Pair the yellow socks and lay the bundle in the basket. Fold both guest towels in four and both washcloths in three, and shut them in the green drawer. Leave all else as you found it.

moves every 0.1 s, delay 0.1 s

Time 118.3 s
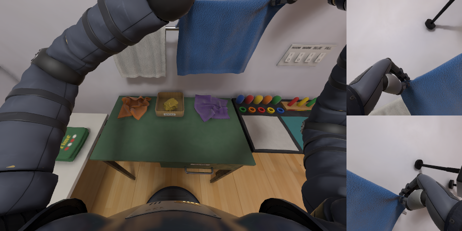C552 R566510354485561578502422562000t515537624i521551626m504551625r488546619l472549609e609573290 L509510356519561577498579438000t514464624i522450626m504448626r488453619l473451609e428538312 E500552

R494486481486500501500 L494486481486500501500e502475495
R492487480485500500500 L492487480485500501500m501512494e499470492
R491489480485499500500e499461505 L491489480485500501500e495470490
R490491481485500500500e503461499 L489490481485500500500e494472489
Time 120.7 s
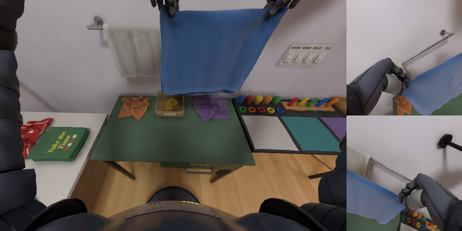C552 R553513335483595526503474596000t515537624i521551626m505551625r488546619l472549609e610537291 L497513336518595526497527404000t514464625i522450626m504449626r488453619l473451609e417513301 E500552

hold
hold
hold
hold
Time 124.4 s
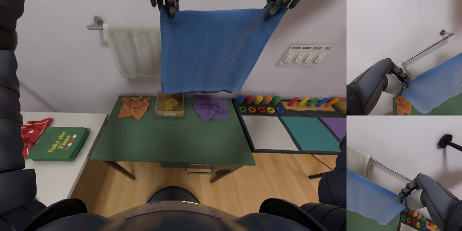C552 R553513335483595526503474596000t515537624i521551626m505551625r488546619l472549609e610537291 L497513336518595526497527404000t514464625i522450626m504449626r488453619l473451609e417513301 E500552

hold
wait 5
R499502499499500500500 L499502501500501500500
R497505499498502500500e502496497 L498505503500502501500
R494510499497504500500e505494494 L495510506501503501500
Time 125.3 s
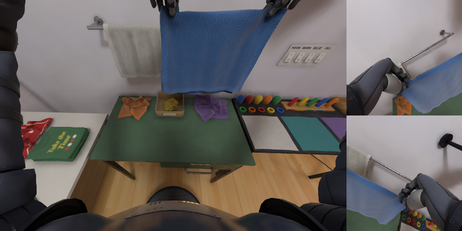C552 R553514335484595525504475597000t515537624i521551626m505551625r488546619l472549609e610536291 L496514337518595526496527404000t514464625i522450626m504449626r488453619l473451609e416514301 E500552

R493514497497505500500e505494493 L493515508501505501500
R490519496495507500500e504491493 L491520511501507501500
R488524497494509500500e503490494 L490524514502509501500
R487526497494511500500e501488495 L489526515503510501500
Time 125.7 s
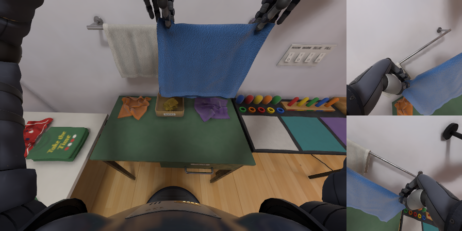C552 R549523333486597520515482597000t515537624i521551626m505551625r488546619l472549609e612533288 L493522342519595526486529405000t515464625i522450626m504449626r488453619l473451609e409523302 E500552

R487527496493511500500e499488497 L489528515503510501500
R487527496493510500500e495486499 L491528515503510501500
R486528497493510500500e494485500 L492528515502510502500
R486528497493511500500e492484501 L493529515502510502500
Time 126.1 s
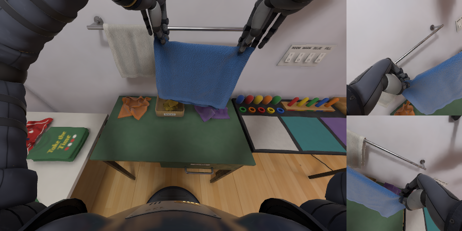C552 R543535331489599512531492595000t515537624i521551626m505551625r488546619l472549609e611527287 L489535349521594527470532410000t515464625i522450626m504449626r488453619l473451609e401534301 E500552

R486528497493511500500e491484502 L494529515503510501500
R486528497493510500500e489484503 L495529515503510501500
R486528497494510500500e488484503 L496528515503510501500
R486528497494511500500e486484504 L497528515503510500500
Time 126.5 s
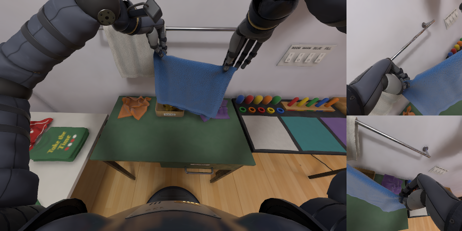C552 R538547330490599504544500590000t514537624i521551626m505551625r488546619l472549609e608522288 L487547355523594527458535416000t515464625i522450626m504449625r488453619l473451609e396543300 E500552

R486528498495511501500e485484504 L497529514503510500500
R486529498495510501500e483484505 L497529514503510500500
R486529498495510501500e481486506 L497529514503510500500
R485529498495511501500e480493511 L497530514503510500500
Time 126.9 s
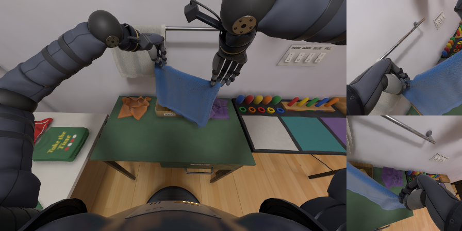C552 R530561329490599497560508579000t514537624i521551626m505551625r488546619l472549609e599513290 L486561362527592528444538427000t515464625i522450626m504449625r488453619l473451609e392554297 E500552

R485529498495511501500 L498530514503510500500
R485528499495510501500 L498528514503510500500
R487527499495510501500 L499527513503509500500
R489523498496509500500 L500523511502508500500
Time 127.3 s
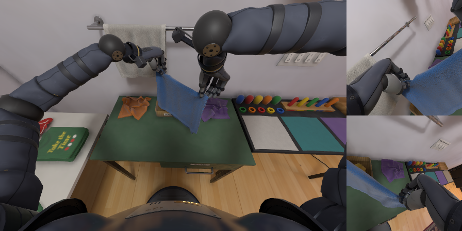C552 R525573328488599492571514569000t514537624i521551626m505551626r488546619l472549609e592514296 L485573368531591527435541436000t515464625i522450626m504449625r488453619l473451609e391560296 E500552

R491518498497507500500 L500518508502507500500
R494512499498504501500 L500512505502504500500
R496507499499502501500 L500507503501502500500
R499503499499501500500
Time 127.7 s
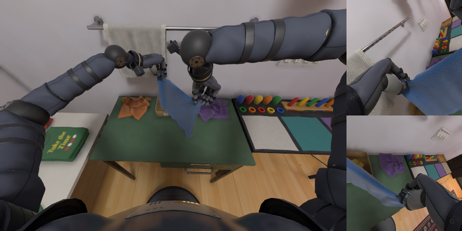C552 R521580327486599490577517562000t514537624i521551626m505551626r488546619l472549609e586518301 L485580371533590527430543443000t515464625i522450626m504449625r488453619l473451609e392565296 E500552

hold
hold
hold
hold
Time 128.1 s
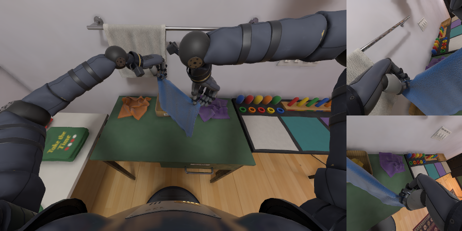C552 R521581327487598489577517561000t514537624i521551626m505551626r488546619l472549609e585518301 L485580371533590527429543443000t515464625i522450626m504449625r488453619l473451609e392565296 E500552

hold
B500500499
B500500492
B500500481
B500500468
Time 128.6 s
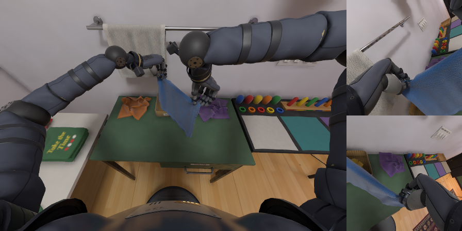C552 R521581327487598489577517561000t514537624i521551626m505551626r488546619l472549609e586518301 L485580371533590527429543443000t515464625i522450626m504449625r488453619l473451609e392565296 E500552

L503500500 B500500456
L503500500500501500500 B500500446
R502500500 B500500438
L501499500 B500500433
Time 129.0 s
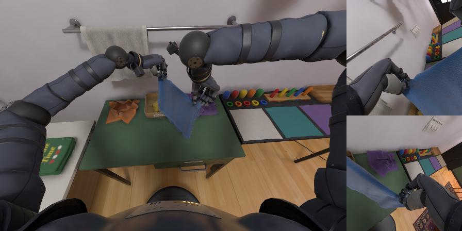C552 R521581327487598489577517561000t514537624i521551626m505551626r488546619l472549609e586518301 L485580371533590527429543444000t515464625i522450626m504449625r488453619l473451609e392566296 E500552

R501500499 B500500428
B500500426
L501500499 B500500426
B500500428
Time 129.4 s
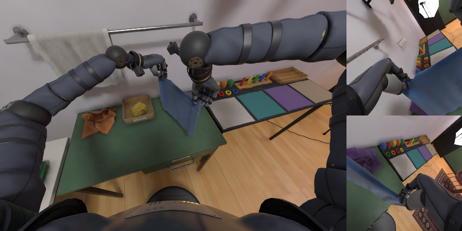C552 R521581327487598489577517561000t514537624i521551626m505551626r488546619l472549609e588518298 L486580371533590527429543444000t515464625i522450626m504449625r488453619l473451609e395566299 E500552

R500499499 B500500432
B500500439
B500500447
L498499500 B500500457
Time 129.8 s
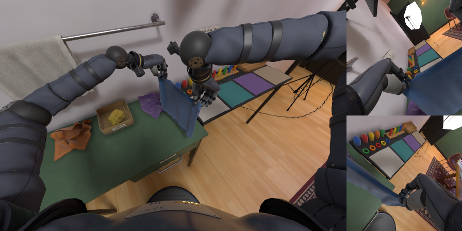C552 R521581327486598489577518561000t513537624i521551626m505552626r488546619l472549609e586518301 L486580371533590527429543444000t516464625i522450626m504450625r488453619l473451609e392566296 E500552

B500500468
R498500500 B500500480
L498500500
L497500500
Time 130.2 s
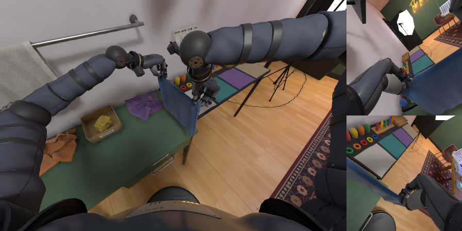C552 R521581327486598489577518561000t513537624i521551626m505552626r488546619l472549609e585518301 L485580371533590527429543444000t516464625i522450626m504450625r488453619l473451609e392566296 E500552

hold
hold
hold
hold
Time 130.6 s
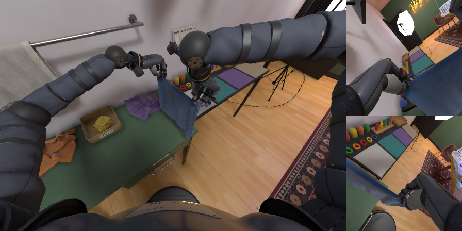C552 R521581327487598489577517561000t513537624i521551626m505552626r488546619l472549609e586518301 L485580371533590527429543444000t516464625i522450626m504450625r488453619l473451609e392566296 E500552

hold
hold
hold
hold
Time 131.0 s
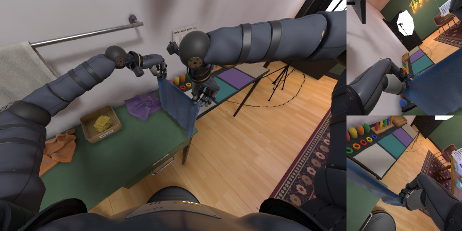C552 R521581327487598489577517561000t513537624i521551626m505552626r488546619l472549609e586518301 L485580371533590527429543444000t516464625i522450626m504450625r488453619l473451609e392566296 E500552

hold
hold
hold
hold
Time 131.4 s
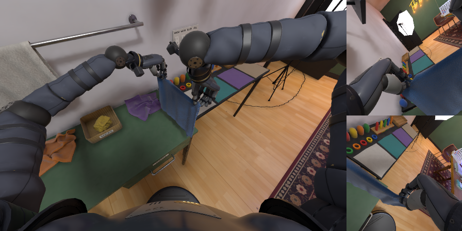C552 R521581327487598489577517561000t513537624i521551626m505552626r488546619l472549609e585518301 L485580371533590527429543444000t516464625i522450626m504450625r488453619l473451609e392566296 E500552

hold
hold
hold
hold
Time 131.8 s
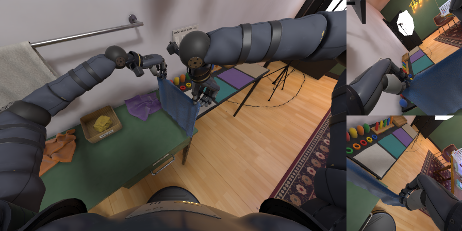C552 R521581327487598489577517561000t513537624i521551626m505552626r488546619l472549609e586518301 L485580371533590527429543444000t516464625i522450626m504450625r488453619l473451609e392566296 E500552

hold
hold
hold
hold
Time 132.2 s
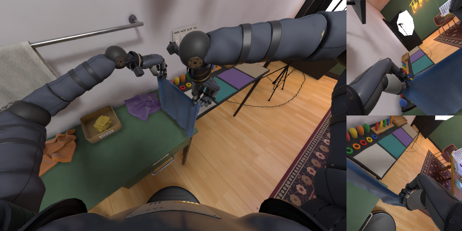C552 R521581327487598489577517561000t513537624i521551626m505552626r488546619l472549609e586518301 L485580371533590527429543444000t516464625i522450626m504450625r488453619l473451609e392566296 E500552

hold
hold
hold
hold
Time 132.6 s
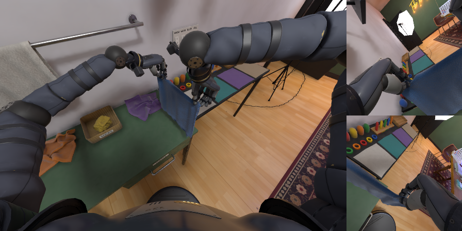C552 R521581327487598489577517561000t513537624i521551626m505552626r488546619l472549609e586518301 L485580371533590527429543444000t516464625i522450626m504450625r488453619l473451609e392566296 E500552

hold
hold
hold
hold
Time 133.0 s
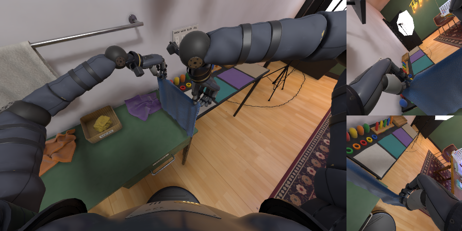C552 R521581327487598489577517561000t513537624i521551626m505552626r488546619l472549609e586518301 L485580371533590527429543444000t516464625i522450626m504450625r488453619l473451609e392566296 E500552

hold
hold
hold
hold
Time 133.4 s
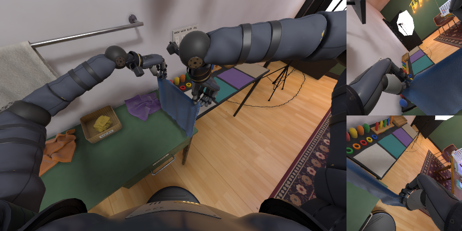C552 R521581327487598489577517561000t513537624i521551626m505552626r488546619l472549609e586518301 L485580371533590527429543444000t516464625i522450626m504450625r488453619l473451609e392566296 E500552

hold
hold
hold
hold
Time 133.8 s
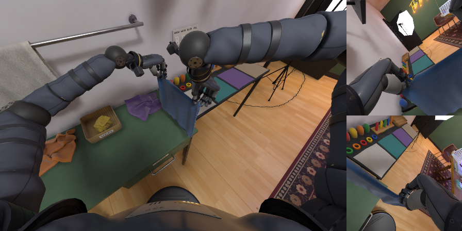C552 R521581327487598489577517561000t513537624i521551626m505552626r488546619l472549609e586518301 L485580371533590527429543444000t516464625i522450626m504450625r488453619l473451609e392566296 E500552

hold
hold
hold
R500501501 L500501501
R500502502 L500502502
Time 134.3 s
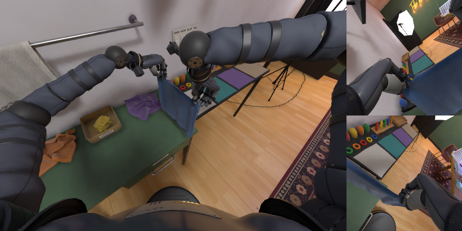C552 R521581327487598489577517561000t513537624i521551626m505552626r488546619l472549609e586518301 L485580371533590527429543444000t516464625i522450626m504450625r488453619l473451609e392566296 E500552

R500504505 L500504505
R500506507 L500506507501500499500
R499508509499500501500 L499509509
R498510510 L498511511501500498500
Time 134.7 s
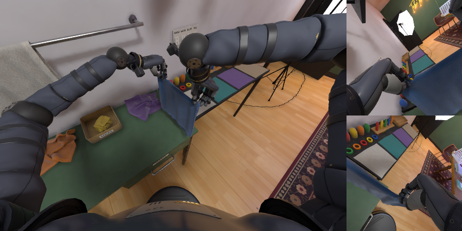C552 R521582330487598489577517561000t513537624i521551626m505552626r488546619l472549609e585519302 L485582373534590527429543444000t516464625i522450626m504450625r488453619l473451609e393567296 E500552

R497513511 L497513511502500498500
R496515511500501501500 L496515511502500498500
R495516510 L496517510502500498500
R496517508499500501500 L496518508502500498500
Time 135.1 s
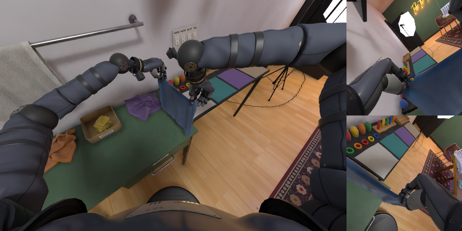C552 R519589335485598488577519561000t513537624i521551626m505552626r488546619l472549609e583524305 L484589379537588529431547445000t516464625i522450626m504450625r488453619l473451609e395572296 E500552

R496518504499500502500 L495518503502500498500
R496519499 L495518498
R492519493499500501500 L491519494
R487518489499500501500e492506505 L487519490
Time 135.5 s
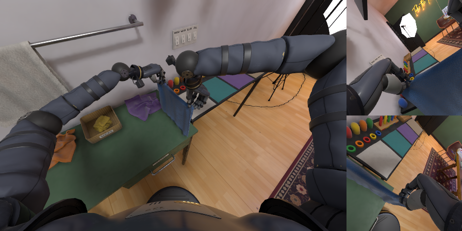C552 R517596336483598487577521560000t513537624i521551626m505552626r488546619l472549609e582528306 L482596380539587531432549446000t516464625i522450626m504450625r488453619l473451609e394576294 E500552

R484518488499500502500 L484518487500500499500
R483518487 L483518486
R485518487 L484518487
R486518488 L486517489
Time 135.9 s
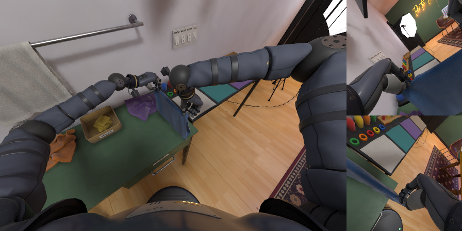C552 R510606331481597485576524560000t513537624i521551626m505552626r488546619l472549609e575533310 L475606374539587531432550446000t516464625i522450626m504450625r488453619l473451609e387581286 E500552

R486518489 L487517489499501501500e490502488
R486517488 L486518489
R486517488 L486518489500500501500
R486517488 L486517489
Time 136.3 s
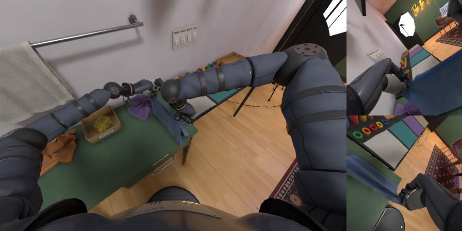C552 R504613326481597485576524560000t513537624i521551626m505552626r488546619l472549609e570537312 L469613370539587530431549446000t516464625i522450626m504450625r488453619l473451609e384582282 E500552

R486517489 L485517489
R486517489 L486517489499500500500
R486517489e484510503 L486517489499500501500
R486517488e482508502 L486517488
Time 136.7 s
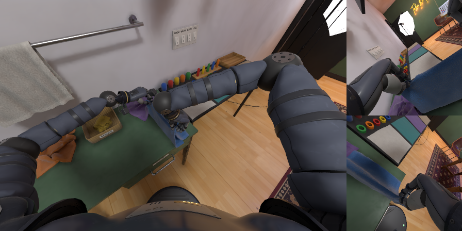C552 R498621321482597485576524560000t513537624i521551626m505552626r488546619l472549609e563542314 L463621365538587530431549446000t516464625i522450626m504450625r488453619l473451609e380584275 E500552

R485517488 L485517488
R485517488 L485517489
R486517488 L486517489499500501500
R486517489 L486517489
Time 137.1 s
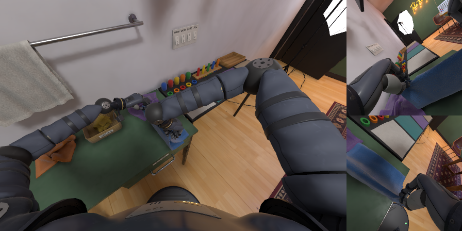C552 R491628316482597485576524560000t513537624i521551626m505552626r488546619l472549609e554546315 L456628360537588530431548446000t516464625i522450626m504450625r488453619l473451609e377586269 E500552

R486517489 L486516489499500501500
R486516488501500499500e482519499 L485517489499500502500e498502493
R485516488502500498500e483526497 L486517489499500502500e496500489
R485517488e485530496 L486517488499500501500e496501488
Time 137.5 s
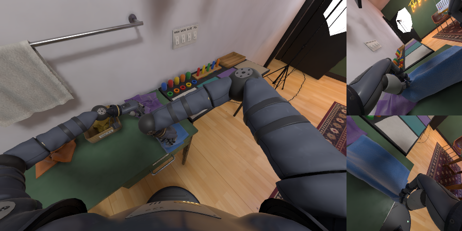C552 R485636311482597486576523560000t513537624i521551626m505552626r488546619l472549609e546553314 L450636355536589528430545445000t516464625i522450626m504450625r488453619l473451609e375588263 E500552

R485517488501500499500e486531494 L485517488499500501500
R485517488501500499500e486529493 L486517489499500502500
R485517488501500498500e485529491 L486516489498500502500
R486516488501500498500e485528490 L486516488
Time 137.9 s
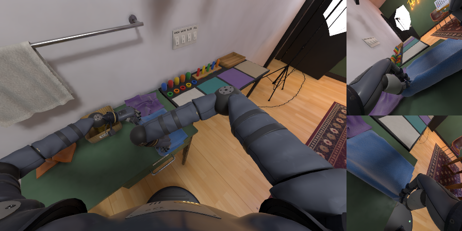C552 R478644306484598488577520561000t513537624i521551626m505552626r488546619l472549609e540567312 L443644350534590527429543444000t516464625i522450626m504450625r488453619l473451609e373589258 E500552

R486516488502500499500e487527489 L486516489499500502500
R486516488502500499500e487527487 L486516489499500502500
R487514489501500499500e488525487 L487514491499501501500
R489512491501500499500e490523487 L489513492499501501500
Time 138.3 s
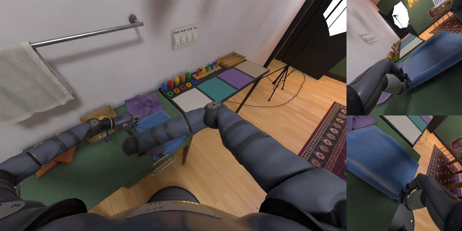C552 R472651301487599490577516561000t513537624i521551626m505552626r488546619l472549609e533580306 L437651344531592525428540443000t516464625i522450626m504450625r488453619l473451609e372590253 E500552

R491511493e492519489 L491510493499500501500
R492509493e492514490 L493508494
R494507494501500499500e494511492 L494507495499500501500
R495505496e495510493 L495505496
